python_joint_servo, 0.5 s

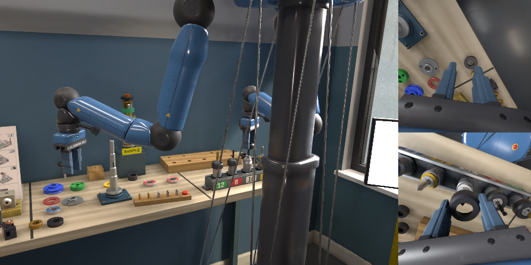R joints 8 -25 134 0 -109 -27, 268 -243 171, -1 0 -100, -33 94 0, 49. L joints 45 7 107 0 -115 -9, 351 490 190, 0 -1 -100, -59 81 0, 30. Torso joints 826. Base. Camera -647 768 548, 76 -60 -24, -62 -79 2
right.servo_j([0.145, -0.438, 2.341, 0.000, -1.910, -0.478])
right.gripper.move(0.049)
left.servo_j([0.793, 0.128, 1.873, 0.004, -2.005, -0.160])
left.gripper.move(0.030)
torso.move(0.826)
base.move(0.000, 0.000, 0.000)

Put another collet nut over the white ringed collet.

right.servo_j([0.144, -0.460, 2.170, 0.000, -1.716, -0.477])
right.gripper.move(0.039)
